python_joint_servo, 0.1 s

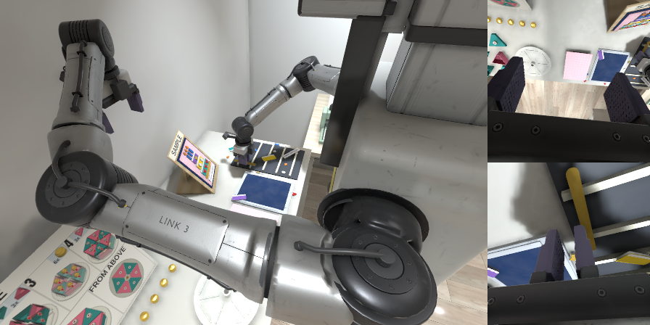R joints 72 58 -108 99 73 -59 51, 456 -353 49, 0 0 -100, -6 -100 0, 16. L joints 92 9 -63 66 80 -115 56, 606 34 465, 0 0 -100, 0 -100 0, 94. Torso joints 587. Base. Camera 111 382 763, 32 -67 -67, -92 -40 -4
right.servo_j([1.251, 1.006, -1.892, 1.728, 1.271, -1.028, 0.895])
right.gripper.move(0.016)
left.servo_j([1.601, 0.152, -1.107, 1.159, 1.401, -2.010, 0.976])
left.gripper.move(0.094)
torso.move(0.587)
base.move(0.000, 0.000, 0.000)

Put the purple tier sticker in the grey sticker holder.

right.servo_j([1.241, 0.952, -1.887, 1.826, 1.199, -1.074, 1.341])
right.gripper.move(0.056)
